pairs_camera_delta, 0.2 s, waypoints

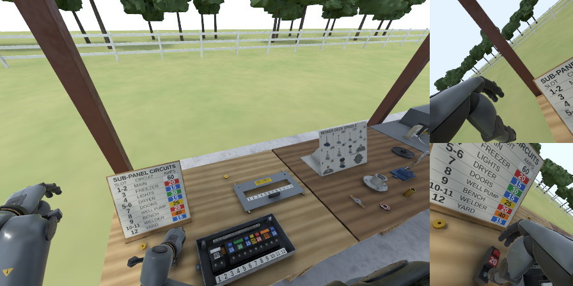R -161 421 625, 1 80 60, 13 -60 79, 60, tips 17 9 124, 27 86 125, 6 84 125, -13 40 67. L -486 189 467, -20 57 80, 50 76 -41, 69, tips 17 -4 124, 27 -89 125, 6 -89 124, -13 -40 67. Base. Camera 797, 0 -79 -61

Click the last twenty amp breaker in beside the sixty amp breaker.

R: position x=+1 y=+13 z=+8 rotation rx=+0.4 ry=-0.4 rz=+0.4 grip=-7 thumb thumb_x=+0 thumb_y=+3 thumb_z=+0 index index_x=+0 index_y=-2 index_z=+0 middle middle_x=+0 middle_y=-5 middle_z=+0 ring ring_x=+0 ring_y=+1 ring_z=-1 | L: position x=+0 y=-1 z=+1 grip=-1 thumb thumb_x=+0 thumb_y=+0 thumb_z=-1 index index_x=+0 index_y=+0 index_z=+0 middle middle_x=+0 middle_y=-1 middle_z=+0 ring ring_x=+0 ring_y=+0 ring_z=+0 | base forward=+0 left=+0 turn_left=+0.0
